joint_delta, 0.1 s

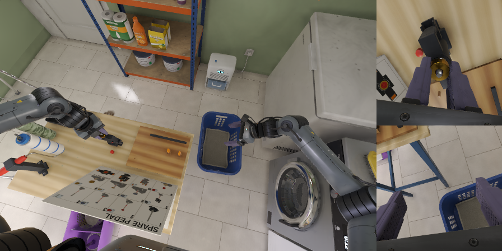R joints 51 40 -72 75 -57 12 -149, 498 -136 94, -3 65 -76, 99 -8 -11, 94. L joints 88 82 -117 110 -63 -10 -8, 342 464 146, 0 0 -100, 83 -56 0, 24. Torso joints 537. Base. Camera 214 13 844, 35 8 -93, 23 -97 0

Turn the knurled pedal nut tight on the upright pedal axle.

L493500507501500499246493
